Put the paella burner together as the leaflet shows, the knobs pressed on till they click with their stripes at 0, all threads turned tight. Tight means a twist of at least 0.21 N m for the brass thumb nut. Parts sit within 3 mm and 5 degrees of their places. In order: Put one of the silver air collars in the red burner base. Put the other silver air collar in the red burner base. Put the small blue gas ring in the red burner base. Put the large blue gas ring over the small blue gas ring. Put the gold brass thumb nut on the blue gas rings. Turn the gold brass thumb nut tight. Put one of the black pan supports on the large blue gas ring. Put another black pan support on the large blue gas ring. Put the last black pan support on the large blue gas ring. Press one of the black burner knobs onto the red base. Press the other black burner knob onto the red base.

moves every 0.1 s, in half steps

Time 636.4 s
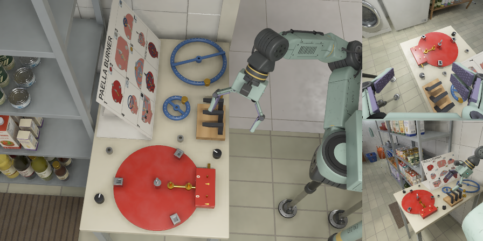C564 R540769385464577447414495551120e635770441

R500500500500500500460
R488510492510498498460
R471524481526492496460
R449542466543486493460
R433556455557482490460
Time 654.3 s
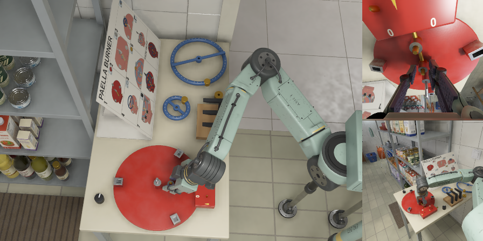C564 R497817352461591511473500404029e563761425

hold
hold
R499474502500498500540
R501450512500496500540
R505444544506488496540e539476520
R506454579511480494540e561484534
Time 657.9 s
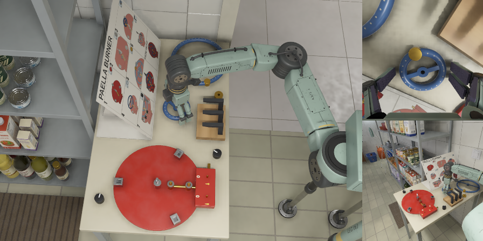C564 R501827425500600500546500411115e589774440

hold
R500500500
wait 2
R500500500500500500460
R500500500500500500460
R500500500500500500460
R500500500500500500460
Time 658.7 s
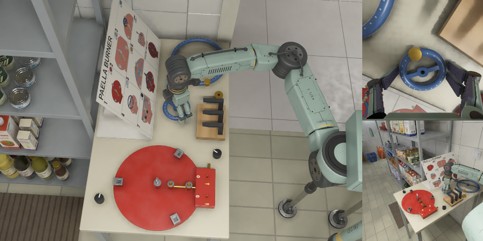C564 R501827425500600500546500411102e590774440

R500500500500500500460
R500500500500500500490
R500502500500500500490
R500502500500500500490
hold
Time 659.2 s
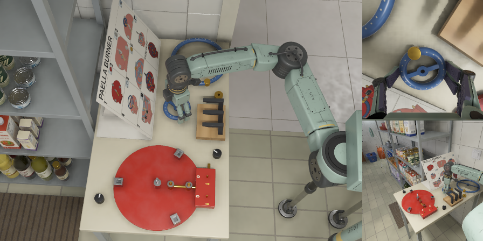C564 R501827425500600500546500411097e590774440

hold
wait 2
R500478496
R498454486500504500500
R491438457500514500500e481464489
R484442427500526500500e468460483
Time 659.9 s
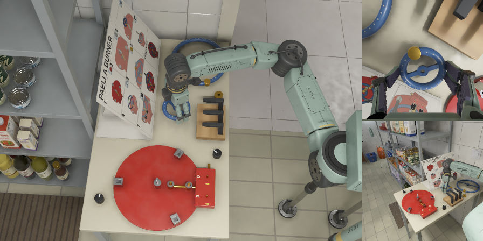C564 R499818419500600500540500408097e588770439

R481454406500532500500e459464479
R479464396500534500500e452472476
R479470394498536499500e449472473
R478470394498536499500e447470467
R478470394498536499500e446472465
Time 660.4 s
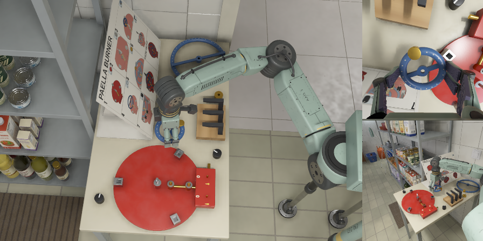C564 R494809393500600500510500401097e576761433

R479472396500536500500e445470460
R478470394500538500500e443468455
R479472396500536500500e445470451
R479470394500536500500e445470447
R480474397500534500500e448474446
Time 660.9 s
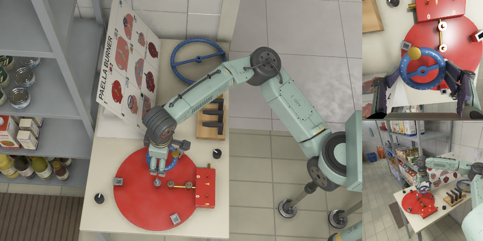C564 R488802366500600501477501403097e561754421

R480488408497532501500e452482450
R485506425497526501500e463494461
R491520457499516502500e477504479
R496524480500506500500e490508493
R499516497
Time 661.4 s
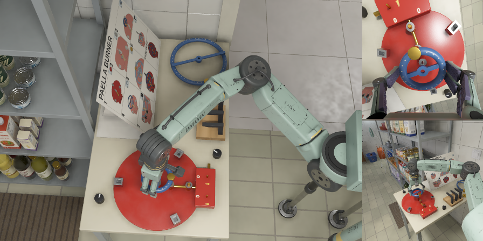C564 R485805353500600500462500407097e552752412

R500506500
hold
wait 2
R500504500500504500500
R499508502500508500500
R499512502
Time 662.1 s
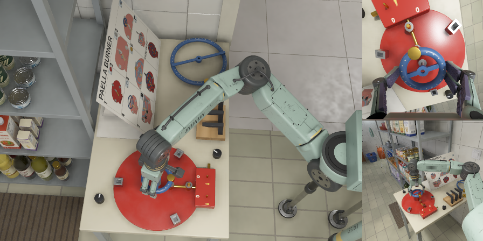C564 R485806353500600500460500408097e552753413

R499514502
R500520500
R500524500
R500526500
R501526498
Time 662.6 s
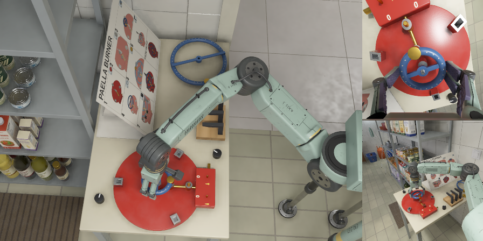C564 R485811353500600500459500409097e552755413

R500524500
R500520500
R500516500e503502503
R502514501
R500506500
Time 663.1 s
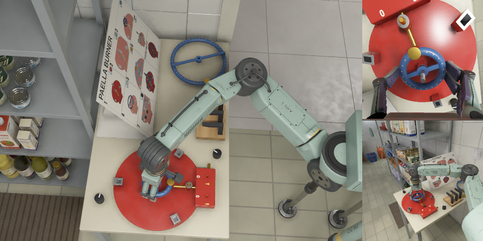C564 R485816353500600500459500409097e552757414

R500502500
hold
hold
R500502500500500500511
hold
hold
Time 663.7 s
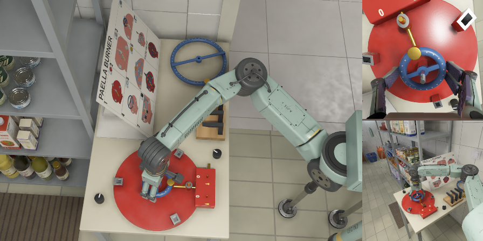C564 R485817353500600500459500409103e551758414

hold
hold
hold
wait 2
R500474500
R502446505
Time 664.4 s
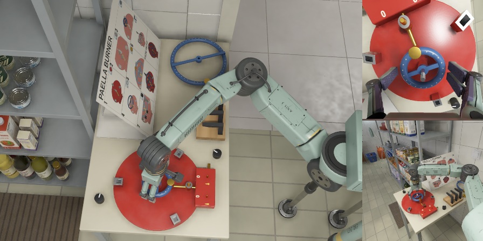C564 R485814353500600500459500409108e552757414

R509426528501496503500e526464510
R520426559505490504500e544462524
R529448587507484503500e560474542
R533474602509482504500e569490553
R536490610509482504500e576498556
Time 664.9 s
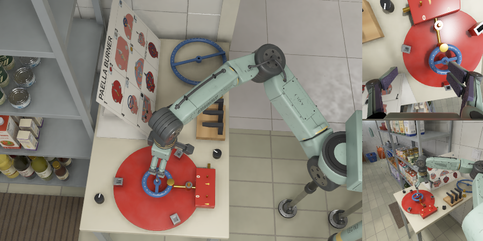C564 R491801372496600505470503405108e563750421

R537494613509482504500e579502553
R537494613509480504500e580502547
R537494613511480505500
R538492611512482503500
R538492611512482503500e577508532
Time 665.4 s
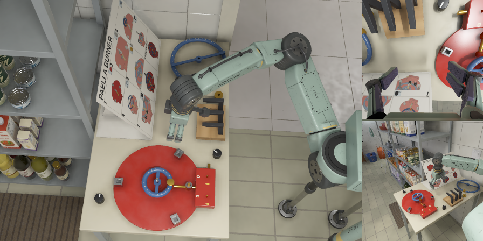C564 R501799400491599512486511402108e584752433

R535492612512482503500e580504527
R534492610512482503500e575508523
R536492610512482503500e574512520
R536494610512482503500e571514517
R537492613512482503500e569512511
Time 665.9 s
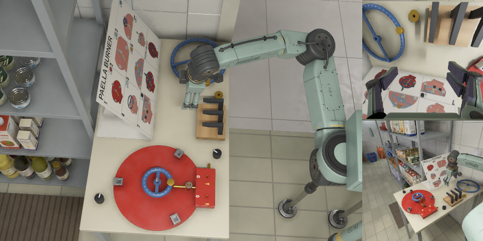C564 R511797429485597519502520402108e604755439

R537492613513482501500e566514510
R538492611513482501500e560514507
R536492610513482501500e557512504
R536492610513482501500e552512501
R536496610513482501500e548516502
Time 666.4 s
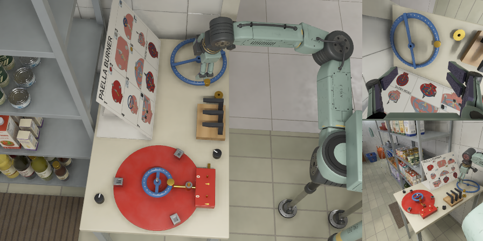C564 R520795457480594526518530406108e619758441

R531510597513486501500e540520503
R528526580511488500500e536526503
R515532546506492501500e525524502
R506532520
R500518504502500501500
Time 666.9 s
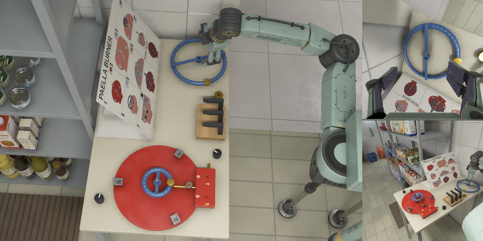C564 R525801471477593530525535410108e626764441

hold
hold
hold
hold
R497510501495500496460
R495522506489500491460
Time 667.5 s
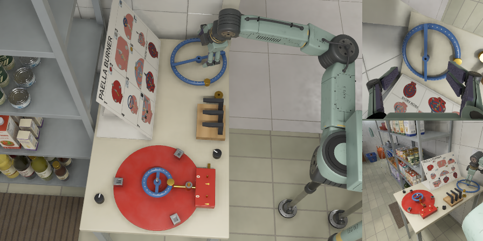C564 R525803472479594528525533409104e626764441

R491536509481500485460
R488542512475500482460
R488546512474500480460
R490548513474500480460
R491548511477500483463e441512500
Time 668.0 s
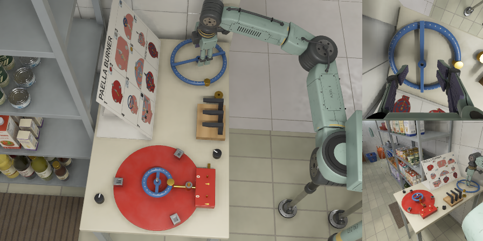C564 R523814475495600506529508404062e612769443

R492544507482500486500
R496536505491500491500
R499526502
R501514503
R500506500500500500500
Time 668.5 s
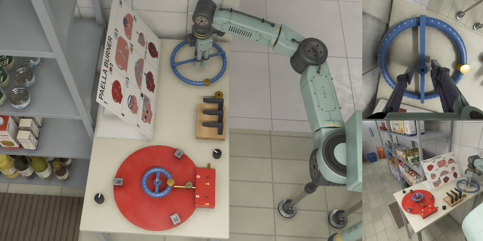C564 R522821476500600500529500404039e605772443

hold
hold
hold
R499498502500500500461
hold
R500500500
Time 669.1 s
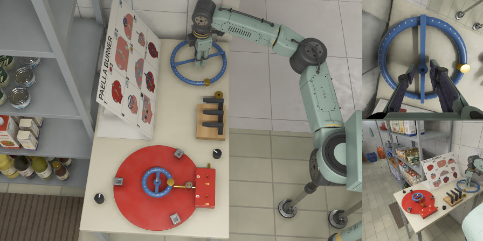C564 R522821476500600500529500404031e605772443

hold
hold
hold
hold
hold
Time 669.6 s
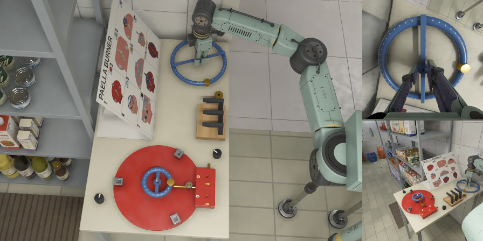C564 R522821476500600500529500404022e605772443

hold
hold
R500476500
R500448500
R499414497
R499398488500498500500e488446488
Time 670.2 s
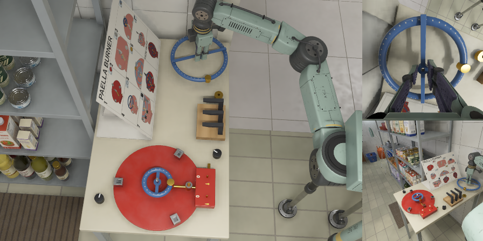C564 R522812476500600500529500404022e604768442

R492390470502492501500e489440486
R485402450500486500500e487446485
R476428426500478500500e488462488
R475456410500474500500e488478492
R471478397500470500500e489490495
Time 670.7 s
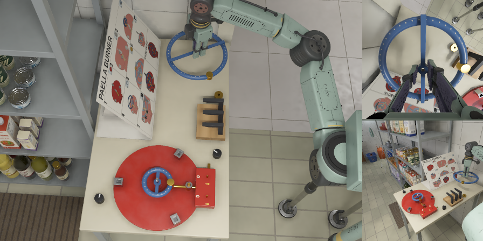C564 R517791461500600500542500409022e601757439

R471490393500470500500e486494496
R469500394498470499500e477500496
R469502394498470499500e474500495
R469504394498470499500e468498492
R469502392500470500500e465500491
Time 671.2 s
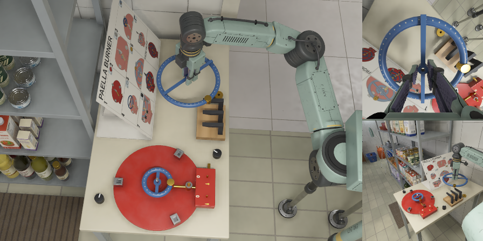C564 R509791434500600500565500424022e596756438

R471502393500470500500e458502490
R470502390498468499500e454498486
R469502392498468499500e448498483
R468502391498470499500e444498479
R469502394499470502500e443500477
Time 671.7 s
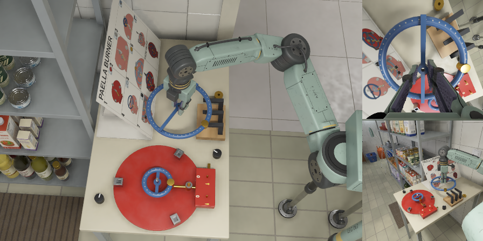C564 R501792406500600500583500444022e583756434

R469502392499470502500e441496471
R470502395500470500500e438498468
R469502392500470500500e432496461
R469504392500468500500e435500460
R469502392498470499500e434498453
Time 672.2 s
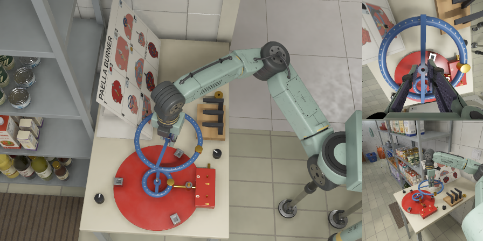C564 R493793379500600501595500469022e567755426

R469502392498470499500e433498448
R470504395499470502500e435500445
R475514410499474502500e446508454
R481528430499480502500e457514463
R488534458500488500500e474516480
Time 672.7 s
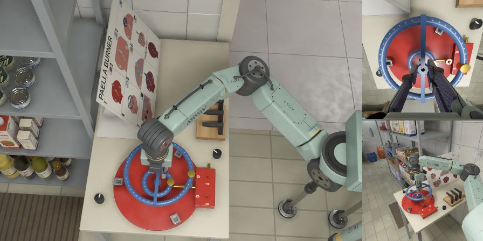C564 R486797355500600500600500493022e551756413

R495528482e491514496
R499514497e497508501
Re503502503
hold
hold
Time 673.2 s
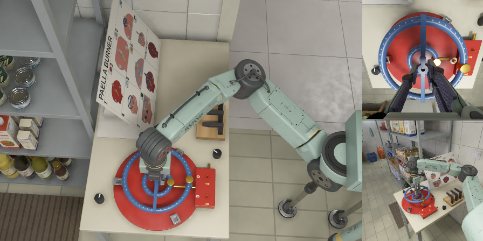C564 R485801352500600500600500494022e550758413

hold
R500504500
R502510501500498500500
R502514501
R499514502
R500520500
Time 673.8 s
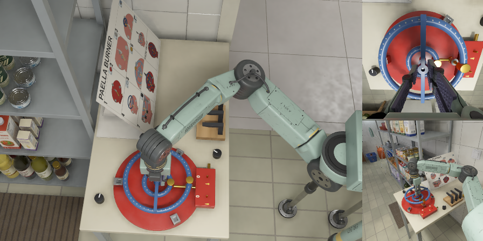C564 R485804353500600500600500495022e550760413

R500524500
R500524500
R500520500
R500516500e501504503
R500512500e503502503
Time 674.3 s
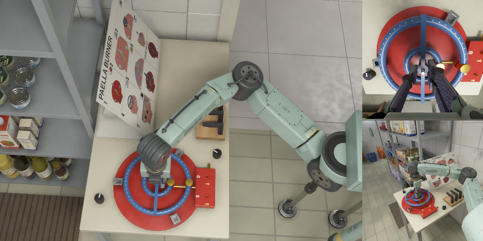C564 R485810353500600500600500495022e550763414

R500506500e503502503
Re500500500
hold
hold
R500500500500500500510
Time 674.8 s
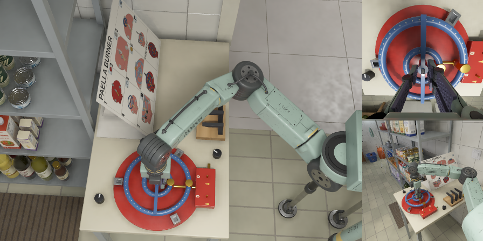C564 R485811353500600500600500495022e550763414

R500500500500500500509
hold
hold
hold
hold
R506476507500500500515
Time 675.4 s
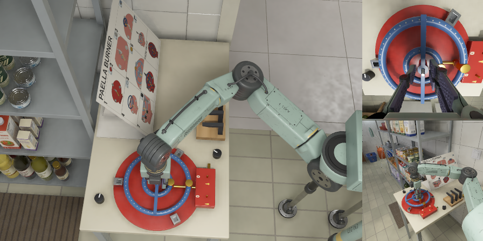C564 R485811353500600500600500495031e550763414

R515454520501500503500
R534454550505500504500e545474536
R552468580508498506500e570478555
R561480593508498506500e585486564
R566482597508498506500e590492562
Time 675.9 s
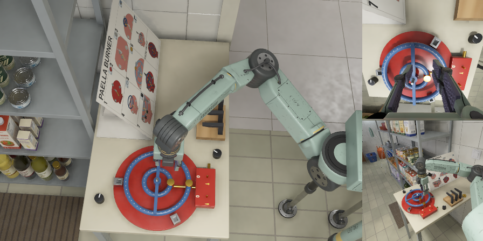C564 R495802367496600505600505496046e563758424

R568484598508498506500e599498562
R567484600510496507500e601500554
R565486599510496507500e603506548
R565484599510498507500e614486538
R564484597508498506500e620472525
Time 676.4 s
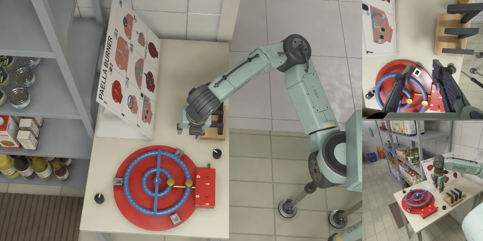C564 R512798392488599512599512499046e590758437

R566484597510498507500e621482519
R566484597508498506500e613504516
R566484597509498504500
R566484597511498505500
R566488597510498507500e605528501
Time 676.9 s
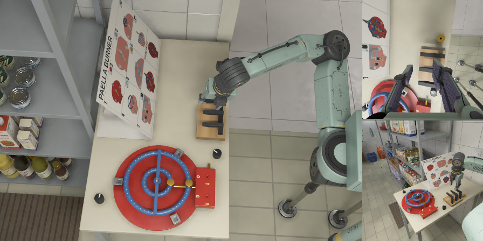C564 R529793416482596520598518503046e619759441

R562508596510498507500e602538497
R556532586508498506500e590548494
R539560559507498503500e568552495
R523576532e543550497
R508566512e522540501
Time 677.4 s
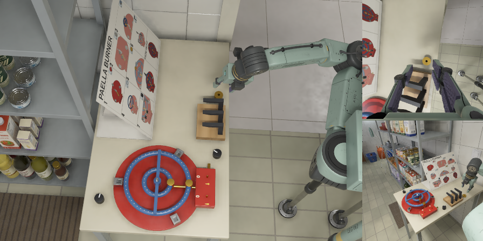C564 R541803434477594525597522506046e640770440

R503546503e511522500
R500520500e502508501
hold
hold
hold
hold
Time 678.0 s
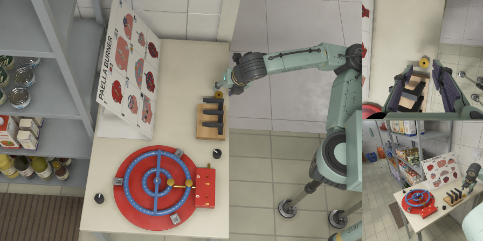C564 R542809435478594526597522506046e641774440

R497508501494500495500
R496520505485500489500
R491532509478500481500
R491538511473500477500
R489542510472500474500e451504511
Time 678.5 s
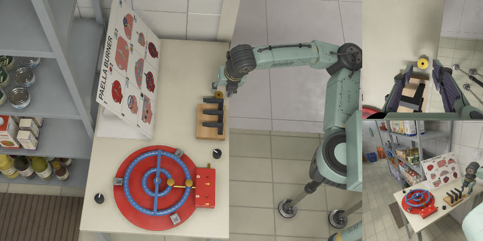C564 R540815437489599512599511503046e634776442

R491542509477500479500e462494507
R495538506486500487500e479482502
R498532504494500495500e494486499
R500518500e498496499
R500506500500500500500
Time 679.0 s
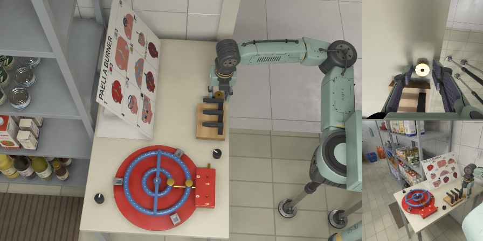C564 R539824438500600500600500503046e629774442

hold
hold
hold
R500500500500500500460
R500500500500500500460
R500500500500500500460
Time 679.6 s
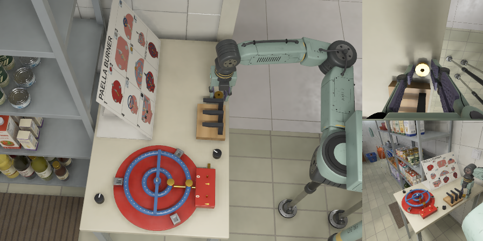C564 R539824438500600500600500503035e629774442

R500500500500500500461
hold
hold
hold
hold
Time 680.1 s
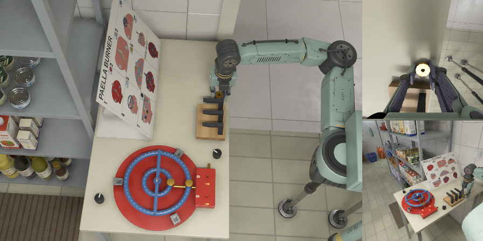C564 R539824438500600500600500503029e629774442

hold
hold
R500474500
R498444499
R497412497500498500500e492448494
R494400489500494500500e489416486
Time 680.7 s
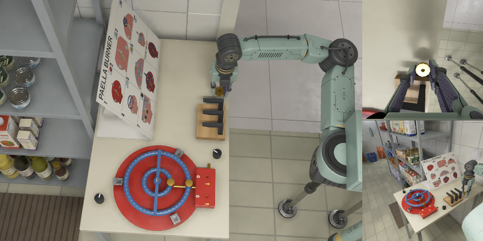C564 R539814438499600500600501503029e628769442

R482396472500482500500e476416485
R469408451500468500500e459438488
R457436430500456500500e441468495
R447462413500446500500e428482499
R441486406500440500500e419494499
